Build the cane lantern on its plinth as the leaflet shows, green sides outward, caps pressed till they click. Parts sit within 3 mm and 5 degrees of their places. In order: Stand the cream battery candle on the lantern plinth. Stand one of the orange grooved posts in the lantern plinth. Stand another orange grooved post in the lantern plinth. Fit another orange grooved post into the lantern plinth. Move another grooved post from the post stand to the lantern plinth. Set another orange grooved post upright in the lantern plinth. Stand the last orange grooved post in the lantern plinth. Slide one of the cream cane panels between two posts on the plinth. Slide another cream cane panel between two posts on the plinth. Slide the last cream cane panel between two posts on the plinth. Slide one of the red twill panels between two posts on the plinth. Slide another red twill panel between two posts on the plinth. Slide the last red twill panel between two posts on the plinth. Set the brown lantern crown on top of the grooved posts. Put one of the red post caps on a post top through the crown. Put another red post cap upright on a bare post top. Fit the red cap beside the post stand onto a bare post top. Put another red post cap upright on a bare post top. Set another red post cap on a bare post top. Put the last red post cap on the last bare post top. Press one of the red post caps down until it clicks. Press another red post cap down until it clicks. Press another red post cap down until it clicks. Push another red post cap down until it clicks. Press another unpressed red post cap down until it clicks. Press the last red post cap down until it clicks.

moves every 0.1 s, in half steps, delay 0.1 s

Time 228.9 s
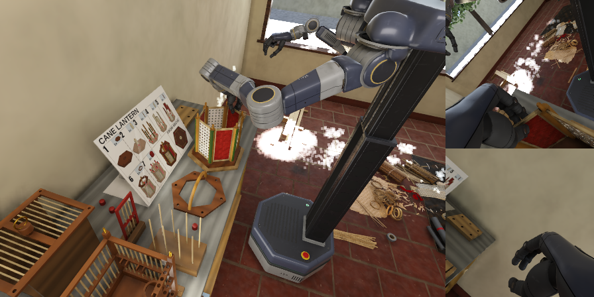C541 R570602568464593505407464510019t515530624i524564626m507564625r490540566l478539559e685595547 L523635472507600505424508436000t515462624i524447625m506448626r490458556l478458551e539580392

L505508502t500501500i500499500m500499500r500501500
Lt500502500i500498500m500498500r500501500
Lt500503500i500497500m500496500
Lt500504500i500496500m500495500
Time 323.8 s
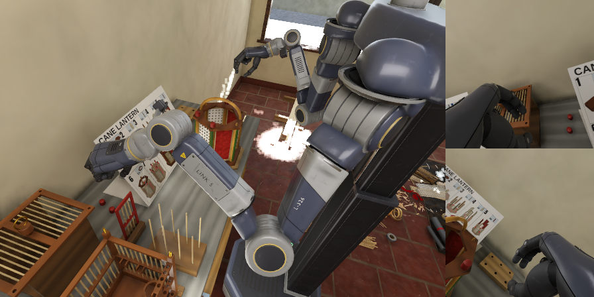C541 R528602498463593504408463508027t515526624i524567626m507567625r490540566l479539560e599622457 L437614353479596518597519513030t515476625i524431625m507431625r490460566l479461560e530613310

L454608539524444490500e482506549
L455610538521448493500e479502548
L457610538518454497500e476496545
L457610536516462497500e471490545
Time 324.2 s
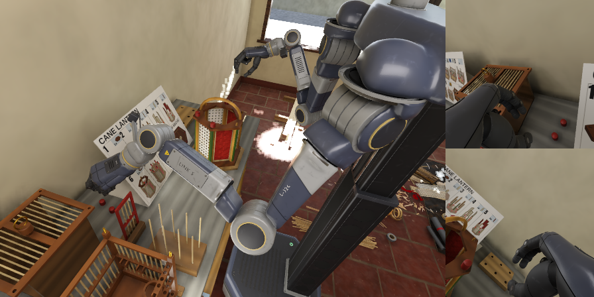C541 R528602498463593504408463508027t515526624i524567626m507567625r490540566l479539560e599622457 L425641364476594525583506555030t515476625i524431625m507431625r490460566l479461560e524613322

L458608535514468498500e468486546
L467596529511476500500e468484542
L474576522507484501500
L487556510505490502500
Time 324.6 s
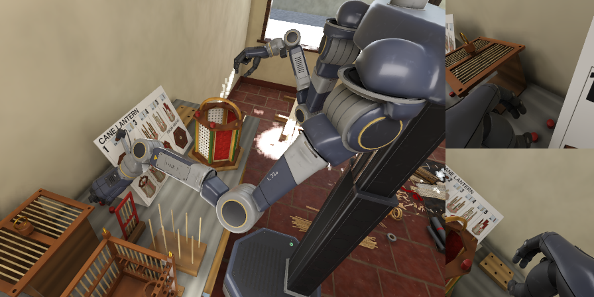C541 R528602498463593504408463508027t515526624i524567626m507567625r490540566l479539560e599622457 L417661372472592528572501569030t515476625i524431625m507431625r490460566l479461560e517610331

L496538502
L500520496
hold
hold
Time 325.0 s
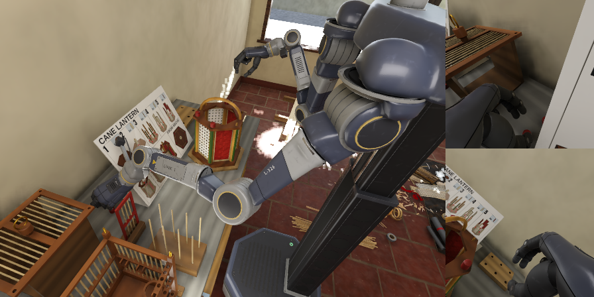C541 R528602498463593504408463508027t515526624i524567626m507567625r490540566l479539560e599622457 L416666372471591529571500571030t515476625i524431625m507431625r490460566l479461560e516610333

hold
L502522499
L502544499t500495500i500504500m500504500
L501554497i500505500m500505500
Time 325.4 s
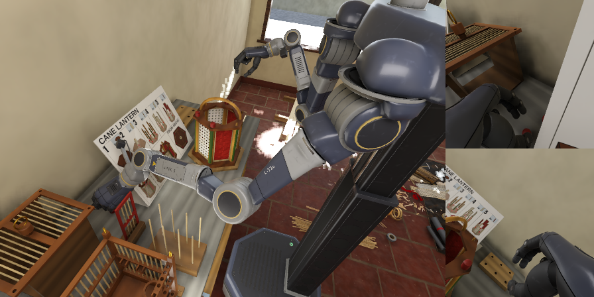C541 R528602498463593504408463508027t515526624i524567626m507567625r490540566l479539560e599622457 L416671372471591529571500571028t515474625i524432625m507431625r490460566l479461560e516609335

L501552497t500495500i500505500m500505500
L503540497t500495500i500505500m500505500
L504526498t500496500i500505500m500505500
L504512498t500495500i500505500m500505500
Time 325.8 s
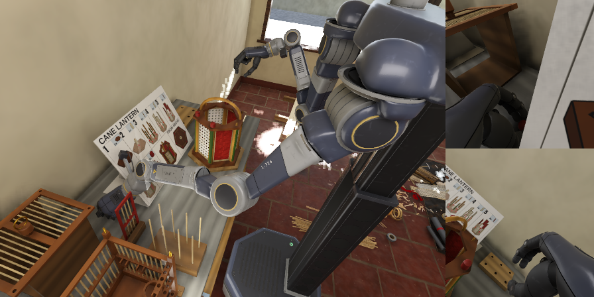C541 R528602498463593504408463508027t515526624i524567626m507567625r490540566l479539560e599622457 L416680372471591529571500571016t515469625i524438626m507437625r490460566l479461560e515609337

Lt499500500i500506500m499500500
Lt500497499i500501499m499501499
L501502497t500492497i499502498m500503498r500500499l500500499
Lt501490497i499503498m500504498r500500497l500500497
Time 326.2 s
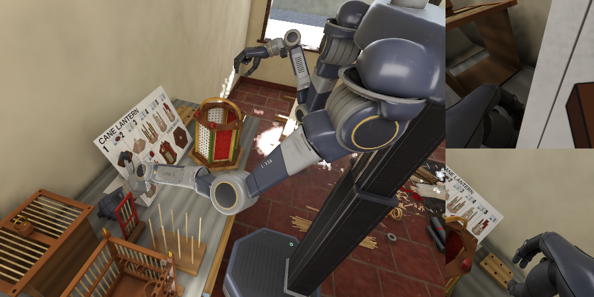C541 R528602498463593504408463508027t515526624i524567626m507567625r490540566l479539560e599622457 L416681372471591529571500571014t515468625i524441626m506439625r490460566l479461560e514608338

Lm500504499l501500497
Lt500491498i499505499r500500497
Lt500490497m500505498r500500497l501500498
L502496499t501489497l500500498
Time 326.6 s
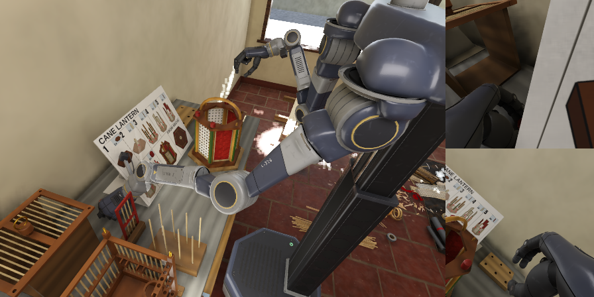C541 R528602498463593503408463508027t515526624i524567626m507567625r490540566l479539560e599622457 L416681372471591529571500571012t515467624i524440625m506439625r490460562l479461556e514608338

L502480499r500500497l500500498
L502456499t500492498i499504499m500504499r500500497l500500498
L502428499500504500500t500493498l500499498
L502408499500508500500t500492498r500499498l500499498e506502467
